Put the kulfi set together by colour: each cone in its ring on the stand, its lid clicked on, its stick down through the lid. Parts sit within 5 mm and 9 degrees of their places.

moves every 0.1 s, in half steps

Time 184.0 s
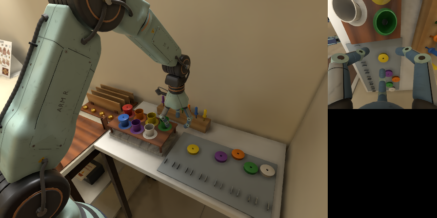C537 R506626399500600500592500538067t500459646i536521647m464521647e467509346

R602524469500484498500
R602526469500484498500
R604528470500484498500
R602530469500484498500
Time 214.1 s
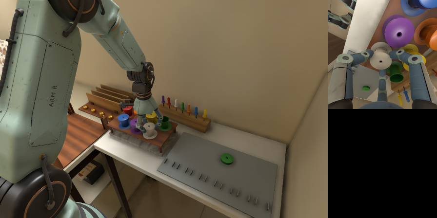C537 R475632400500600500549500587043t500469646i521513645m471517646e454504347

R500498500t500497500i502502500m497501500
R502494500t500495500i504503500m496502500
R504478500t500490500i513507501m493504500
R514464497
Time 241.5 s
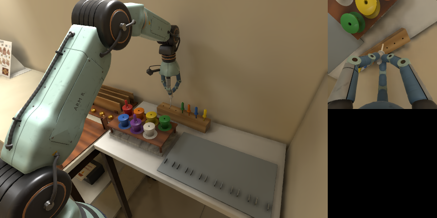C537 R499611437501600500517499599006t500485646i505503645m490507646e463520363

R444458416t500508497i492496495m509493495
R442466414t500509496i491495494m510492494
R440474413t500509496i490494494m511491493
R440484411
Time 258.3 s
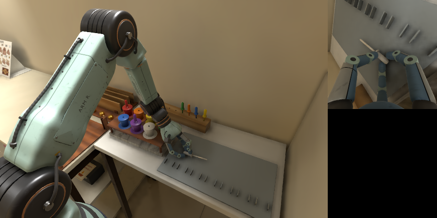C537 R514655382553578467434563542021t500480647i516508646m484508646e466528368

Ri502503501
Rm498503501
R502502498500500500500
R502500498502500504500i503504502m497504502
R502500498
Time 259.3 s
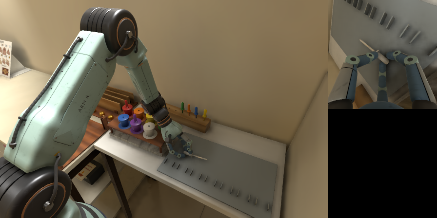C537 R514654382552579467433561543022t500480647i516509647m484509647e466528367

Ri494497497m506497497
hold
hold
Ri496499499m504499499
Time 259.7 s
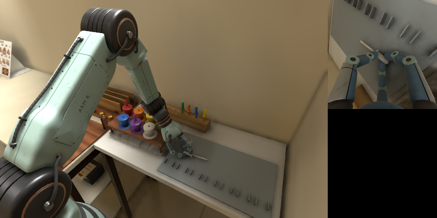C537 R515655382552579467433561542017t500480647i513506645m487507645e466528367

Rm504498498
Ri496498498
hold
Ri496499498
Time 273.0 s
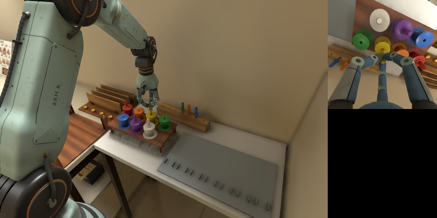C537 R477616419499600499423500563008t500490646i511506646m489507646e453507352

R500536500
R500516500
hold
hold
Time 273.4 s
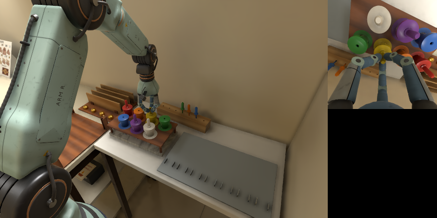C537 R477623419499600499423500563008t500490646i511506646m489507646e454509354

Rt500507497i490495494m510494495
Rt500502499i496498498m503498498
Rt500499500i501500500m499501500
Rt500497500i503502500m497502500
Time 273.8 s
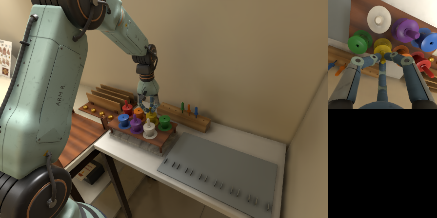C537 R477623419499600499423500563011t500488647i512506647m487507646e454509354

Rt500495500i504502500m496502500
Rt500487500i509506500m490505500
Rt500490500i507505500m493504500
Ri505503500m496502500
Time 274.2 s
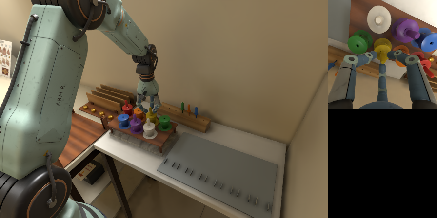C537 R477623419499600499423500563030t500477647i519511646m480512646e454509354

hold
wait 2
R500498500
R500492500
R502474500
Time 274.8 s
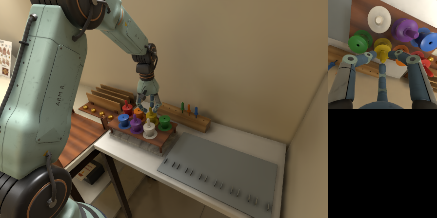C537 R478621419499600499423500563031t500477646i520512646m480511646e454509354

R510460501
R545464509
R585478516
R603496520
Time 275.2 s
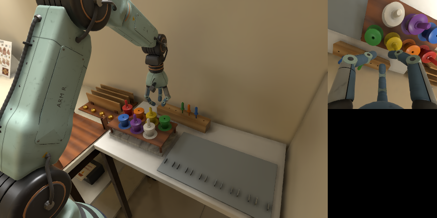C537 R490615421499600499423500563031t500477646i520512646m480511646e457509353

R607508520
R607514520
R607518520
R605520520502502498500
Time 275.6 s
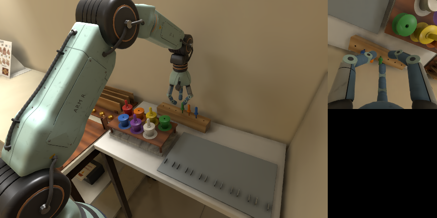C537 R514618426499600499423500563031t500477646i520512646m480511646e469521359

R601522519
R585520516
R565516513
R536508507
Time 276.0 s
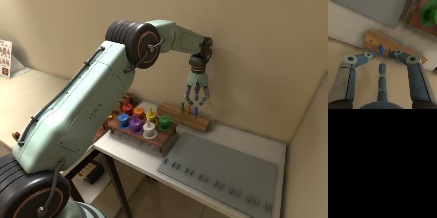C537 R531622429499600499423500564031t500477646i520512646m480511646e479534364

R512502501
hold
hold
R494524500t500505500i496498500m503498500
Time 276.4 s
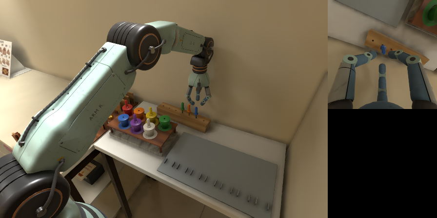C537 R531622429500600500423500564030t500477646i520512646m480511646e480535364

R490548499
R492552499t500505500i496498500m504498500
R498540500t500505500i496498500m504498500
R500522500t500505500i496498500
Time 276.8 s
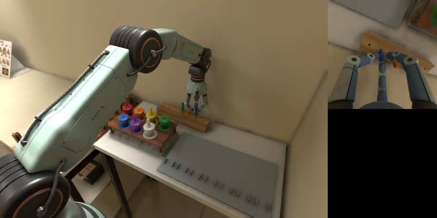C537 R530632429500600500423500564021t500483646i516509646m484509646e481538365

Rt500505500i496498500m504498500
Rt500505500i496497500m504498500
Rt500505500i496497500m504498500
Rt500503500i496497500m499500500
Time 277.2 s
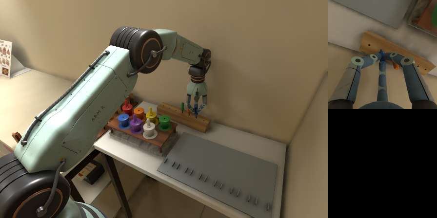C537 R530632429500600500423500564011t500488647i512507647m487508647e481538365

Rt500499500i496498500m499500500
R500496500t500503498i497498498m504497498
R500472500t500507496i493496495m510494495
R498442500t500510496i492495495m512493494
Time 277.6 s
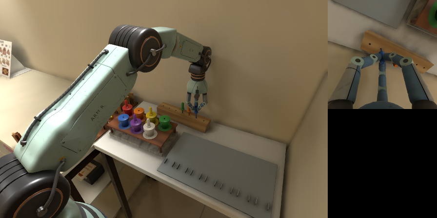C537 R530628429500600500423500564009t500489646i509505646m487508646e480537365

R484424501i492496495
R466424502
R440436502t500507496
R416450502
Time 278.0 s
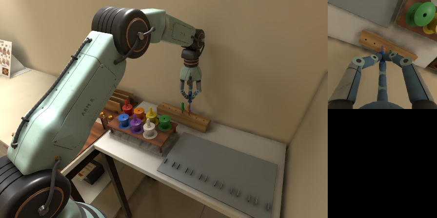C537 R522614429500600500423500564008t500490647i509505646m487508646e474527361

R404462501
R400468501500500500500
R400472501t500508496i491495495m512492494
R400476499t500507497i492496496m510493495
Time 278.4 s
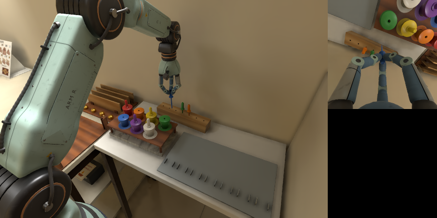C537 R498606429501600500423500564008t500490646i509505646m488508646e462515357

R400480499
R396482496t500509496i491495495m511492493
R398484495t500508496i491496495m511492494
R396484494t500509495i490495494m512491493
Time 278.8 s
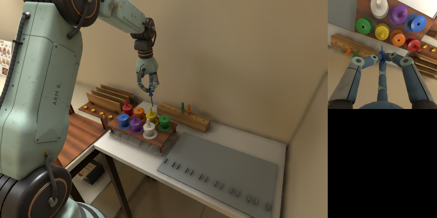C537 R475602428501600500423500564008t500490646i509505646m488508646e452507352

R396488490t500510495i488494493m513491492
R397492486t500509496i490495495m512491493
R399498479t500510495i489494494m513491492
R406504471i488494493m514490491
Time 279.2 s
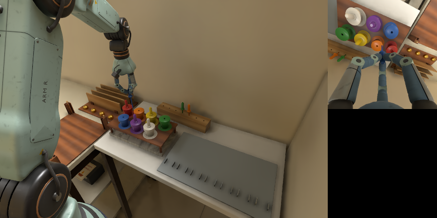C537 R453601424501600500423500564008t500490646i509505646m488508646e443502348

R431512463t500509495i490495494m512491493
R461516461t500510495i489494494m513491492
R486510475t500509496i490495495m512491493
R497504492t499508496i492496496m511492494
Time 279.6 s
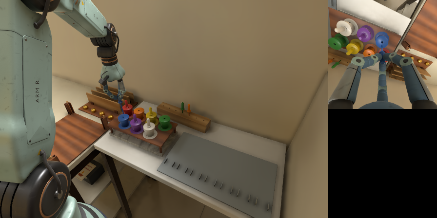C537 R445604418500600500423500564008t500490647i509505646m488507646e440499343

Rt499507496m510493494
hold
R500502500
R500510494500500502500
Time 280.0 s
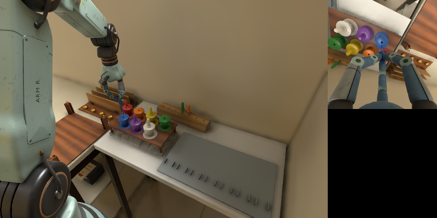C537 R445604418500600500423500564008t500489646i509505646m487507646e440499343

R501520488
R501530490500500502500
R500540496
R500556500
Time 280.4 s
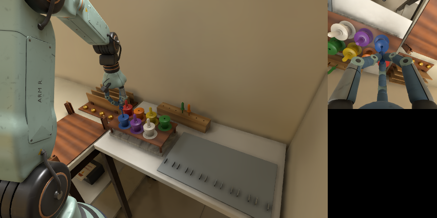C537 R445612416499600500423499564008t500489646i509505646m487507646e441500345

R500570500
R500556500
R500536498t499508496m511492494
R500518498
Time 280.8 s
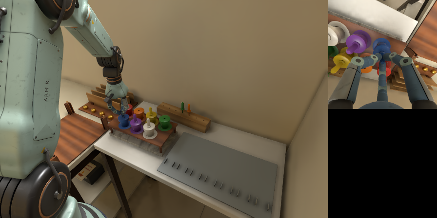C537 R445623416499600500423499564008t500489646i509505646m487507646e442503351

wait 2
Rt499507497i493497496m509493495
Rt500502499i498499499m503498499
Rt500499500i501501500m499501500
Rt500497500i503502500m497502500
Rt500495500i504503500m496502500
Rt500487500i510506500m490505500
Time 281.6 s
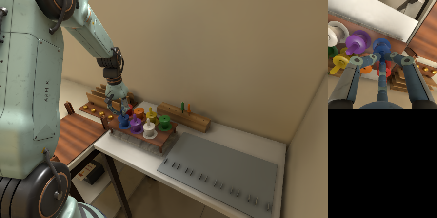C537 R445623416499600500423499564014t500486646i512507646m485509647e442504351

Rt500490500m494503500
Rm497502500
hold
hold
hold
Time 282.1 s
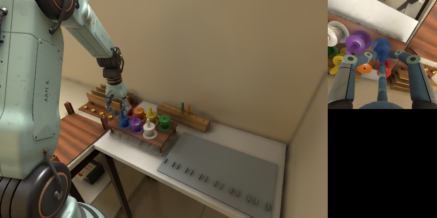C537 R445623416499600500423499564031t500476646i520512646m480512647e442504351

R500498500
R500492500
R502474500
R510456503
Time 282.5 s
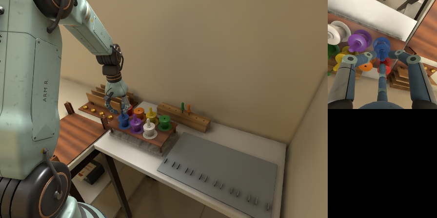C537 R445619416499600500423499564031t500476646i521512646m480512647e442503350

R543454511
R581464520
R602482526
R606498526
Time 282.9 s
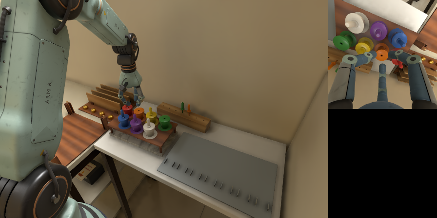C537 R463613420498600500423499564031t500476646i521512646m480512647e446503349

R606506526
R608510526
R608514526500500496500
R606516526
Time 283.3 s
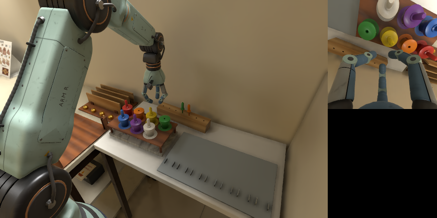C537 R487615426499600500423499564031t500476646i521512646m480512647e456511355

R604518526
R604520526
R604522526
R602522526
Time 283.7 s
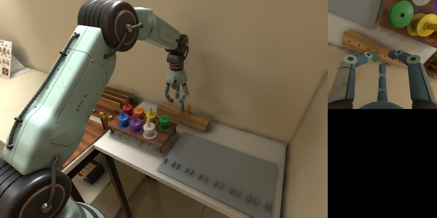C537 R510619432499600500423500564031t500476646i521512646m480512647e468523362

R587518520
R567514515
R535508509
hold
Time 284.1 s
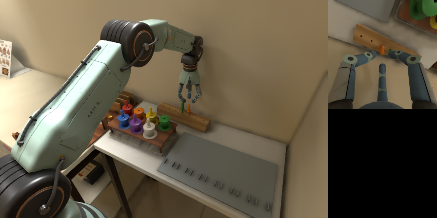C537 R522622435499600500423500564031t500476646i521512646m480512647e476534366

hold
R500500500500502498500
hold
hold
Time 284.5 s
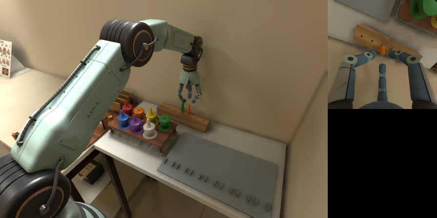C537 R522622435500600500424500564031t500476646i521512646m480512647e476534366

R498524500t500505500i497498500m504497500
R498546500
R498550500t500505500i497498500m504497500
R498540500t500505500i497498500m505497500
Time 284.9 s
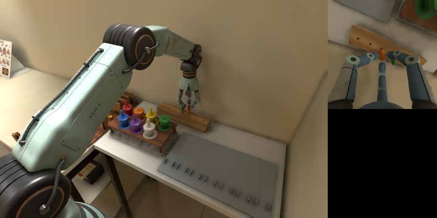C537 R522631435500600500424500564023t500482646i518510646m483509647e476537368

R500522500t500505500i497498500m505498500
Rt500505500i497498500m505498500
Rt500505500i496498500m505497500
Rt500505500m505497500
